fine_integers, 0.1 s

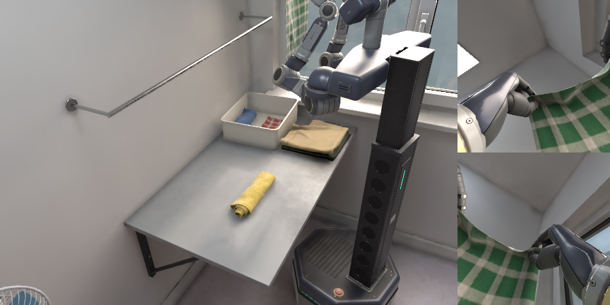R 481 -240 1594, 89 42 18, -18 -5 98, 0, tips 16 42 122, 16 54 124, 7 45 62, -10 43 56, -22 42 51. L 432 -59 1595, 98 8 18, 18 5 -98, 0, tips 14 -41 123, 17 -52 124, 6 -45 62, -10 -43 56, -22 -42 51. Base. Camera -543 1229 1808, 62 -55 -56, -70 -71 -7
48069,-24009,159393,8332,13649,16121,0,1575,4180,12212,1649,5439,12359,697,4525,6242,-972,4341,5562,-2178,4152,5105,43208,-5938,159495,-10845,10354,-12008,0,1367,-4110,12281,1705,-5185,12429,649,-4489,6249,-1020,-4318,5602,-2189,-4162,5079,0,0,0

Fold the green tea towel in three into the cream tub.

48228,-23959,158665,8390,13816,16068,0,1585,4940,11913,1753,4630,12044,692,4438,6294,-983,4367,5542,-2139,4142,5125,43359,-5836,158770,-10976,10418,-11929,0,1682,-5156,11901,1860,-4188,12018,644,-4457,6309,-1033,-4345,5590,-2138,-4121,5135,2,-8,-1
